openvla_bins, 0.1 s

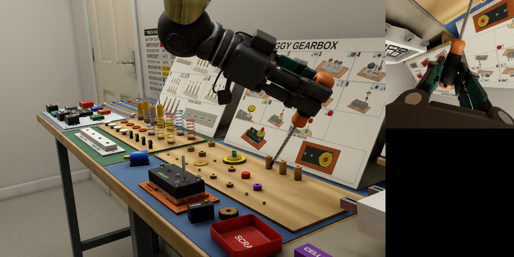R 195 -58 633, 90 43 7, 20 -54 82, 32. Camera 291, -6 -97 -24

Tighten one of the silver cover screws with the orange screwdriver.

124 125 130 113 130 109 33
